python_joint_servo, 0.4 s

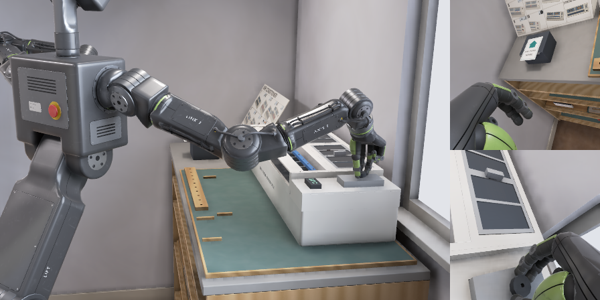R joints 22 66 21 60 68 -82 -37, 416 -680 197, 0 0 -100, 100 2 0, 21, tips 15 30 124, 24 66 126, 6 67 125, -10 40 65, -21 39 59. L joints 124 71 -119 136 65 -69 70, 409 249 249, 1 1 -100, -100 1 -1, 47, tips 15 -16 125, 24 -78 126, 6 -78 126, -10 -40 66, -21 -39 59. Torso joints 450. Base. Camera -948 -1238 639, 78 57 -26, 59 -80 1
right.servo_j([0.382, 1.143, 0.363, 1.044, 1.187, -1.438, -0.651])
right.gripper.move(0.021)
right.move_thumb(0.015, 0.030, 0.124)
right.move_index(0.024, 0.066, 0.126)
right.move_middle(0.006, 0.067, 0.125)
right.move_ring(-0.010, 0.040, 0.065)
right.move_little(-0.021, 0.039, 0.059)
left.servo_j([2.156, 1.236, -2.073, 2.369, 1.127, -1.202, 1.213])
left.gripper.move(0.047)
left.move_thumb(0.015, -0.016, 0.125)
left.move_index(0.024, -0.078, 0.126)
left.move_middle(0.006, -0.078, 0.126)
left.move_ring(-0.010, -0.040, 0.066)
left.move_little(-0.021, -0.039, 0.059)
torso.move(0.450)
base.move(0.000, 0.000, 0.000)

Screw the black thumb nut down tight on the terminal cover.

right.servo_j([0.232, 1.075, 0.398, 1.393, 0.673, -1.443, 0.340])
right.gripper.move(0.004)
right.move_thumb(0.018, 0.049, 0.118)
right.move_index(0.022, 0.055, 0.123)
right.move_middle(0.005, 0.055, 0.121)
right.move_ring(-0.010, 0.040, 0.061)
right.move_little(-0.020, 0.039, 0.054)
left.servo_j([2.155, 1.233, -2.073, 2.367, 1.126, -1.202, 1.215])
left.move_thumb(0.015, -0.015, 0.125)
left.move_index(0.024, -0.079, 0.126)
left.move_middle(0.006, -0.079, 0.126)
left.move_ring(-0.010, -0.041, 0.066)
